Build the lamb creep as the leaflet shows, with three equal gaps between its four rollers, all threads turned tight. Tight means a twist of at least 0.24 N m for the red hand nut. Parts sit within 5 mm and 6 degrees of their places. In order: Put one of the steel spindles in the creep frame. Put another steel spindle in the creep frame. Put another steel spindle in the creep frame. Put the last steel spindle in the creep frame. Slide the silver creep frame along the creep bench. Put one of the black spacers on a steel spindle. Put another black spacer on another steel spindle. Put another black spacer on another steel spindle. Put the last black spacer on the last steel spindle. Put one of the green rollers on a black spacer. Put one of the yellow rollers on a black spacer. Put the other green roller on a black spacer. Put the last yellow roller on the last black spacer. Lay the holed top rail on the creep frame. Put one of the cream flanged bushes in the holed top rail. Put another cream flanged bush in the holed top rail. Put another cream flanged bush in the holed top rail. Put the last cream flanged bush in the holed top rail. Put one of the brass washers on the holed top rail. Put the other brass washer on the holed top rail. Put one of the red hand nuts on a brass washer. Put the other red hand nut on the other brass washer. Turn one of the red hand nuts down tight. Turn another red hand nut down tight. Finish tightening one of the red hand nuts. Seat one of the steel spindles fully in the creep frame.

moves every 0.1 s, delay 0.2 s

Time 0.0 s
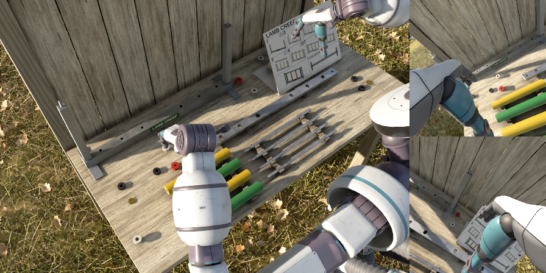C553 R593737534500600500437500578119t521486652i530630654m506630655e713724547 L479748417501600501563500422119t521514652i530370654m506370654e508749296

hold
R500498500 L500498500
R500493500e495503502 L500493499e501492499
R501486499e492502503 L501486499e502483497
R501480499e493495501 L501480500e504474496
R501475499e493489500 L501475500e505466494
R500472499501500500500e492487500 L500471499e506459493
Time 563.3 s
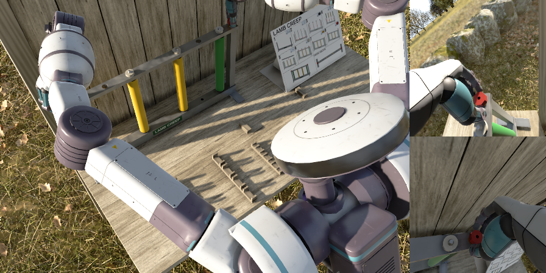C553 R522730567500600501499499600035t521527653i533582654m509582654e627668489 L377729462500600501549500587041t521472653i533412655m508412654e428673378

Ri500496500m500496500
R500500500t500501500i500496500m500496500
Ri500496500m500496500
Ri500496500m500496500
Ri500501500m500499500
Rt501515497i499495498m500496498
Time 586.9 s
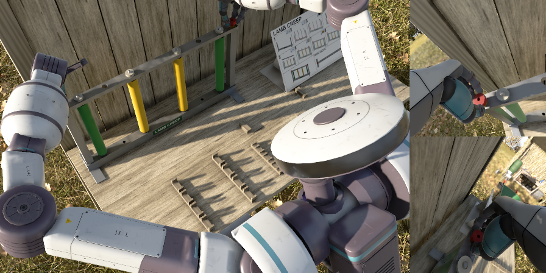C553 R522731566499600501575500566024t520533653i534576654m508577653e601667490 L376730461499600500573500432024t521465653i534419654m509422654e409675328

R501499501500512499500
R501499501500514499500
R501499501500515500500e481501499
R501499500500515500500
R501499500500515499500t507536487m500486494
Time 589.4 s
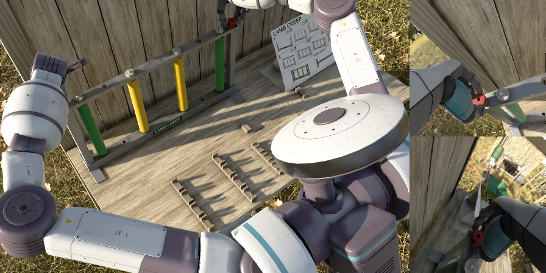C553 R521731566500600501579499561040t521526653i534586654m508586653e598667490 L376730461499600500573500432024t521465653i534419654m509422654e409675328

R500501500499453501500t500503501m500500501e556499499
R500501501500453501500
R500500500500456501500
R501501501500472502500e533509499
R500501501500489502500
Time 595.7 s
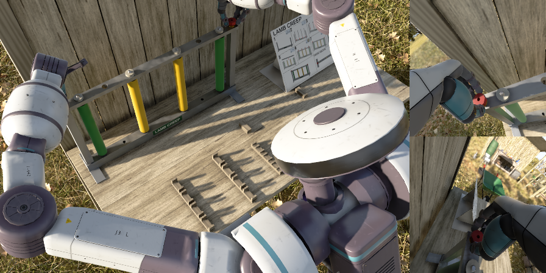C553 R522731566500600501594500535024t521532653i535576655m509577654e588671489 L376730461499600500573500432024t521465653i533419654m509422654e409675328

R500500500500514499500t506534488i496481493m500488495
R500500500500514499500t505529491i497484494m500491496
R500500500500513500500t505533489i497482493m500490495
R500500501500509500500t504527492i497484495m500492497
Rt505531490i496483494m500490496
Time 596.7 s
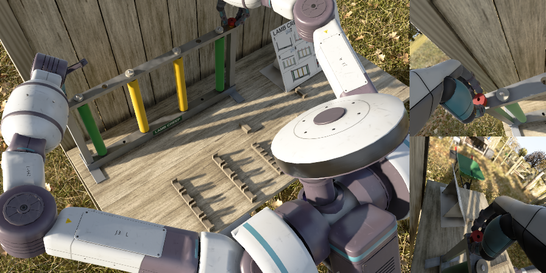C553 R522731566500600501600500504024t521532653i535576655m508577654e579675488 L376730461499600500573500432024t521465653i533419654m509422654e409675328

R499500500500498500500i500501500m501501500
R498500500500496500500t500499500i500501500m501501500
R498500501500490500500i500501500m500501500
R498501501500482500500t500498500i500503500m500503500e520487500 Lt497465486i498518494
R498501501500469500500t500495500i499508499m500508500
R499501500500459501500i499512499m500511500
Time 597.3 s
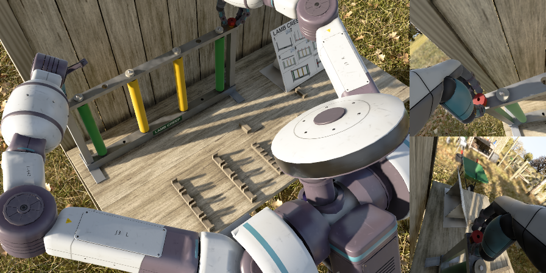C553 R522731566500600501597500524031t521529653i535581656m509581654e583673489 L376730461499600500573500432024t521465653i533419654m509422654e409675328

R500500500500454501500t500498500i499508499m500510500e556483502
R501500500500453501500t500501500i500503500m500503500
R500500500499452501500i500499500m500499500e556493500
R499501500499452501500
R500500501500452501500i500499500e554505499
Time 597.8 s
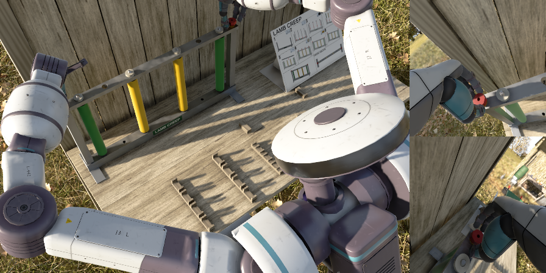C553 R521731566500600500548500588042t521527653i534589655m509589654e609666490 L376730461499600500573500432024t521465653i534419654m509422654e409675328

R500501501500456501500t500501500
R500500501500472502500
R500501501500489502500
hold
hold
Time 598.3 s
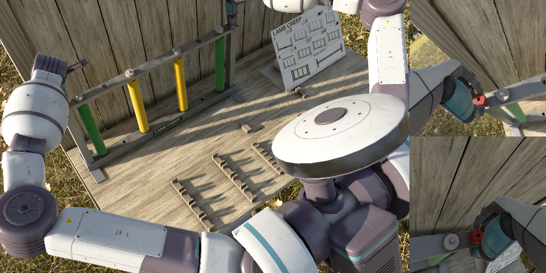C553 R522731566500600501499499600040t521528653i534588655m509589654e627669490 L376730461499600500573500432024t521465653i534419654m509422654e409675328

R499501501500500500500t500501500i500498500m500499500
R499501502t500505500i500495500m500495500
R499501503i500495500
Rt500504500i500495500m500495500
Rt500499500i500495500m500495500
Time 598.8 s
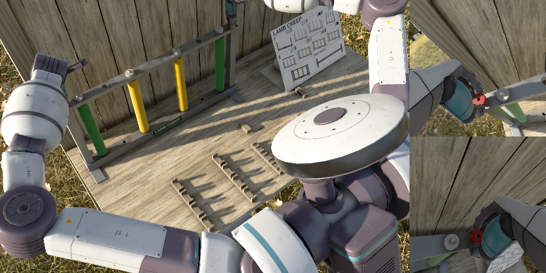C553 R521731566500600501499499600033t521531653i534584655m509584654e627669490 L376730461499600500573500432024t521465653i534419654m509422654e409675328

Ri500495500m500495500
Ri500495500m500495500
Ri500499500m500495500
Rm500495500
Rt500502500i499498500m500500499
Rt501515497i499491498m500495498
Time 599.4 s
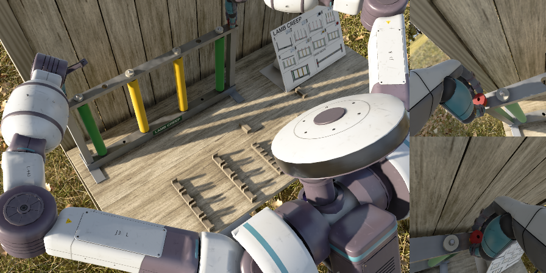C553 R521731566500600501499499600029t521530653i534579655m509578654e627669490 L376730461499600500573500432024t521465653i534419654m509422654e409675328

R499500501500502500500t503527493i498485496m499490495
R500500501500505500500t503531490i498484494m499487494
R500500501500509500500t503532490i497483494m499486494e492496500
R500500501500512500500t504535489i497481494m499485494
R500500501500514500500t505536487i497480493
R500500501500514500500t506538487m499484493
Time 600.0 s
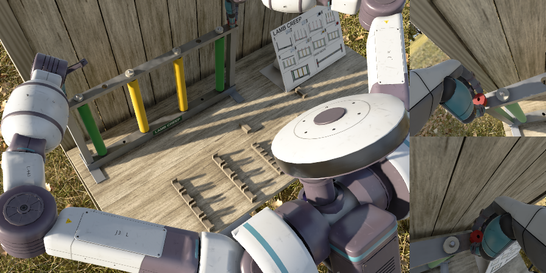C553 R521731566499600501510499599024t520532653i534577655m508575654e624668490 L376730461499600500573500432024t521465653i534419654m509422654e409675328

R499500501500515499500m500485493e482495500
R500500501500515499500
R499500500500514499500
R500500501500514500500
R500500501500515500500e483495499
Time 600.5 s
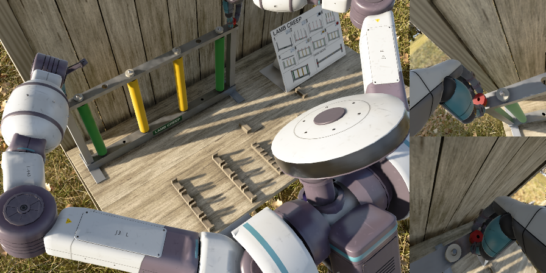C553 R522731566499600501538499593023t520532653i535577655m509575654e617667490 L376730461499600500573500432024t521465653i534419654m509422654e409675328

R499500501500515500500
R499500501500514499500
R499500501500514499500
R499500501500514500500
R499500501500515500500t507538486i495481493
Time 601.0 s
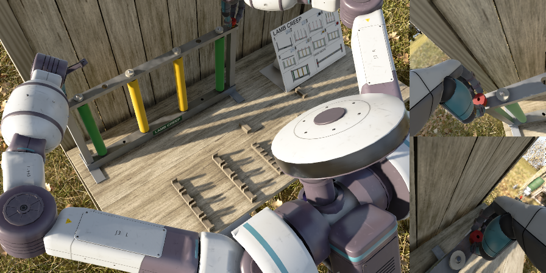C553 R522731566499600501560500580023t520532653i535577655m509575654e608666490 L376730461499600500573500432024t521465653i534419654m509422654e409675328

R500500501500515499500
R500500501500514499500
hold
R499500501500503500500
hold
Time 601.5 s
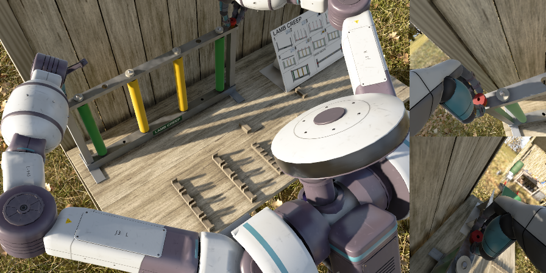C553 R522731566499600501575500566024t520532653i534577655m509575654e601668490 L376730461499600500573500432024t521465653i534419654m509422654e409675328

hold
R500500501500502500500
R500500501500505500500e493498499
R499500501500509500500e489498498
R499500501500512500500
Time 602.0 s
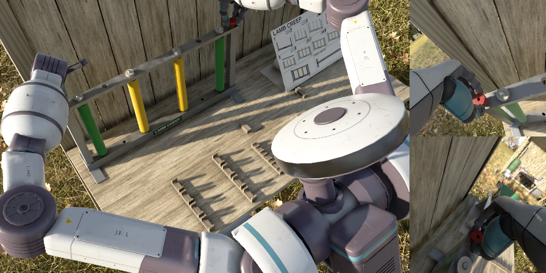C553 R522731566499600501578500563024t520532653i534577655m509575654e600668490 L376730461499600500573500432024t521465653i534419654m509422654e409675328

R500500501500514500500
R500500501499514500500
R499500501499515499500
R500500501500515499500
R500500501500515500500
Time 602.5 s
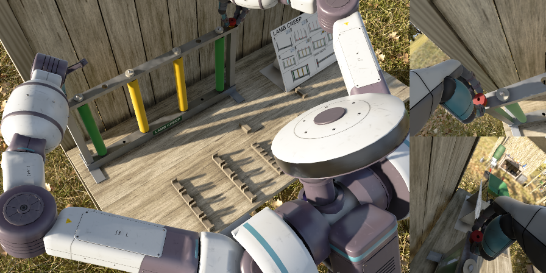C553 R522732566500600501592500540024t520532653i534577655m509575654e592670489 L376730461499600500573500432024t521465653i534419654m509422654e409675328

R500500501500514500500
R500500501500514500500
R500500501500515500500e482505498
R500500501500515500500t508538486i497479492
R500500501500514499500
